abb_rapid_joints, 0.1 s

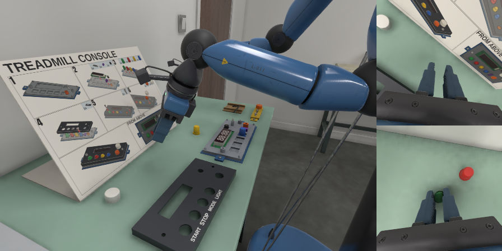R joints 1 26 59 12 -60 153, 674 -187 25, 41 17 -89, 38 -92 0, 18. L joints 6 -6 112 0 -80 -158, 485 259 86, 43 5 -90, 44 -89 16, 20. Torso joints 791. Base. Camera 223 675 328, 37 -83 -41, -91 -41 2
T_ROB_R: MoveAbsJ [1.2,25.6,58.7,12.1,-60.2,152.7], vmax, fine, tool0;
T_ROB_R: g_MoveTo 18.4;
T_ROB_L: MoveAbsJ [6.0,-6.4,111.6,-0.2,-79.8,-157.9], vmax, fine, tool0;
T_ROB_L: g_MoveTo 20.4;
Set_torso [790.8];
Set_base [0.0,0.0,0.0];

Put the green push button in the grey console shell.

T_ROB_R: MoveAbsJ [1.2,25.4,59.8,12.0,-61.2,152.9], vmax, fine, tool0;
T_ROB_R: g_MoveTo 12.5;
T_ROB_L: MoveAbsJ [6.0,-6.4,111.5,-0.2,-79.8,-157.9], vmax, fine, tool0;
Set_base [-0.1,0.0,0.0];
